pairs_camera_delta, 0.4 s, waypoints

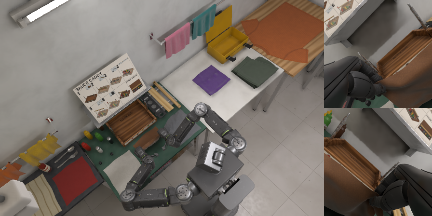R -17 195 1801, -17 17 97, -62 -78 3, 0, tips 12 32 105, 15 41 105, 4 40 106, -10 38 102, -24 40 92. L -162 310 1756, -17 16 97, 62 78 -3, 0, tips 14 -38 104, 19 -45 106, 4 -37 105, -10 -38 103, -24 -40 92. Base. Camera 1821, -10 -48 -87

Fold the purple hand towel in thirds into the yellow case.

R: position x=+26 y=+38 z=+13 rotation rx=-3.0 ry=+2.5 rz=-1.1 thumb thumb_x=+3 thumb_y=+20 thumb_z=-8 index index_x=+2 index_y=-12 index_z=-6 middle middle_x=+0 middle_y=-7 middle_z=-4 little little_x=+0 little_y=+0 little_z=+0 | L: position x=+26 y=+38 z=+13 rotation rx=-3.1 ry=+2.6 rz=-1.0 grip=+1 thumb thumb_x=+1 thumb_y=-18 thumb_z=-8 index index_x=-2 index_y=+11 index_z=-4 middle middle_x=+0 middle_y=+4 middle_z=-2 | base forward=+0 left=+0 turn_left=+0.0
